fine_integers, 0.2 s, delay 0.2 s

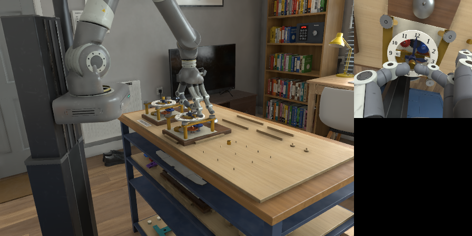R 403 229 144, -2 3 -100, 64 -77 -3, 7, tips 0 -18 158, 30 102 174, 0 12 160, -30 95 176. Base. Camera 357 -942 461, -1 95 -30, 100 -1 -5
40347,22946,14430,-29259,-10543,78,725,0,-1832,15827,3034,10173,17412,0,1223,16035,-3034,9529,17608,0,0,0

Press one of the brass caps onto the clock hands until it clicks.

40339,22965,13677,-29225,-10533,65,0,0,-1128,15421,3034,10769,16981,0,186,15479,-3034,9532,17601,-4,1,2
